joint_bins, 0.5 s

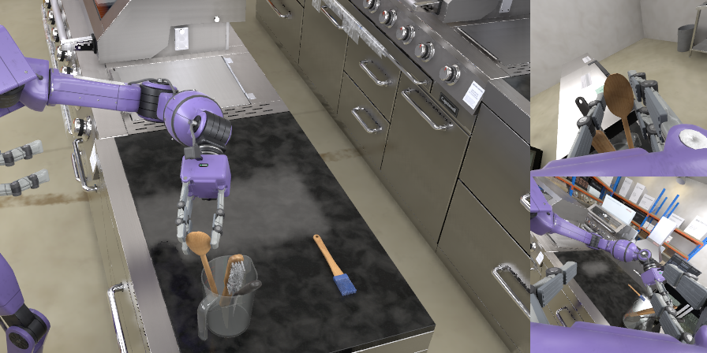R joints -20 102 58 135 -3 30 -85, 382 -72 446, 21 97 -15, 95 -16 28, 128. L joints 75 57 -31 92 -74 47 -38, 702 18 312, 38 -86 -34, -92 -37 -10, 45. Torso joints 482. Camera 1158 -778 1190, -30 72 -62, 90 43 6

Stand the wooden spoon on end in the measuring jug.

128 128 128 128 128 128 128 255 118 125 125 129 123 121 121 70 128
